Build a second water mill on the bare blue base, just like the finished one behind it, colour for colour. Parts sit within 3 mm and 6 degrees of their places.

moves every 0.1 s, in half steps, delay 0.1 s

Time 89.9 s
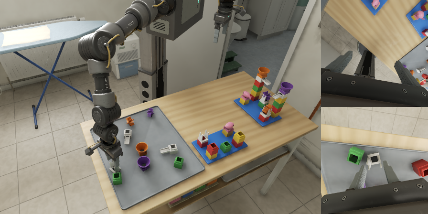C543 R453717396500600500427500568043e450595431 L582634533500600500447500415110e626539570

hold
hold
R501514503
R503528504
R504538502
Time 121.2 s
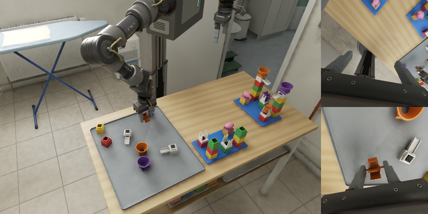C543 R489712459501600500422501438045e451597431 L582634533500600500447500415110e626539570

R619464455499510502500
R622468455499512502500
R622470455499512502500
R624474455499510502500
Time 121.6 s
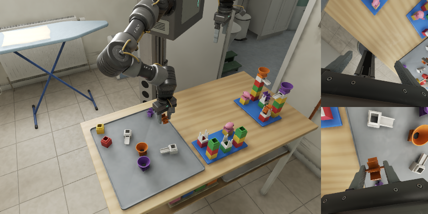C543 R513705450500600500417500444045e465603425 L582634534500600500447500415110e626539570

R624476455500510500500e602512478
R626478454500510500500
R623480453500510500500
R618488457500508500500
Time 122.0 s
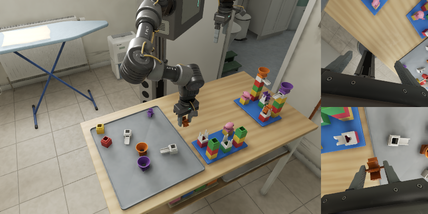C543 R538701440500600500413500450045e484606421 L582634533500600500447500415110e626539570

R605496462498506499500
R580508472498504499500
R551516482
R524514492
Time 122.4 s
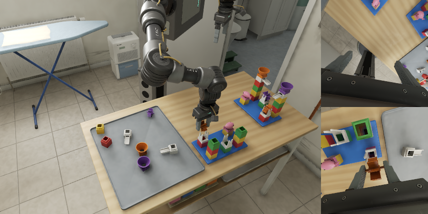C543 R557701433500600500412500453045e502609420 L583634533500600500447500415110e626539570

hold
hold
hold
hold
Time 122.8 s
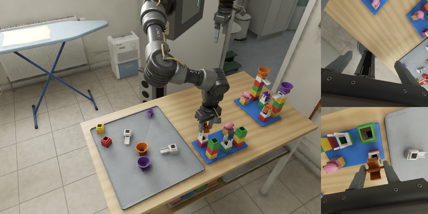C543 R559702433500600500412500453045e505610421 L582634533500600500447500415110e626539570

R500514500500502500500
R500528500
R498538499500502500500
R500540500
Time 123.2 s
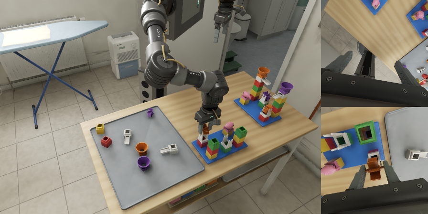C543 R559705433500600500411500454045e505611421 L583634534500600500447500415110e626539570

R500536500
R500528500
R500520500
R500514500
